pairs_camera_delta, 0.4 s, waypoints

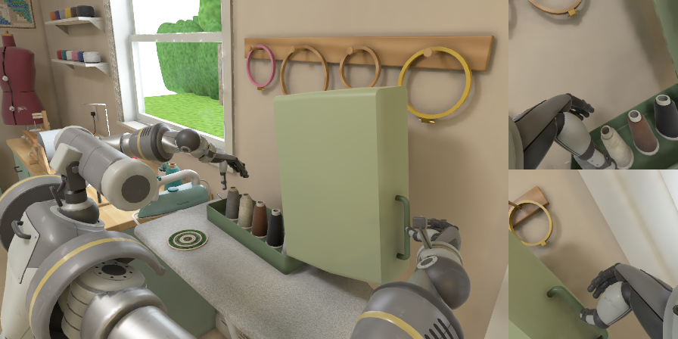R 325 114 693, -20 -11 97, 97 -18 18, 26, tips 12 19 104, 18 59 105, 4 57 105, -10 56 102, -24 55 92. L -62 35 1134, 31 91 26, -73 41 -55, 77, tips 13 5 105, 18 -85 106, 3 -84 105, -11 -85 103, -23 -84 88. Camera 1478, 1 -94 -34

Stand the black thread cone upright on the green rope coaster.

R: position x=+0 y=+6 z=-49 rotation rx=-8.2 ry=+2.1 rz=-6.0 grip=+19 thumb thumb_x=+0 thumb_y=-8 thumb_z=+0 index index_x=-1 index_y=+9 index_z=+1 middle middle_x=+0 middle_y=+11 middle_z=+0 ring ring_x=+0 ring_y=+12 ring_z=+0 little little_x=+0 little_y=+14 little_z=-1 | L: position x=+78 y=+34 z=-52 rotation rx=+0.1 ry=+0.1 rz=+0.1 grip=-1 thumb thumb_x=+0 thumb_y=+1 thumb_z=+0 index index_x=+0 index_y=+0 index_z=+0 middle middle_x=+0 middle_y=+0 middle_z=+0 ring ring_x=+0 ring_y=+1 ring_z=+0 little little_x=+0 little_y=+0 little_z=+0
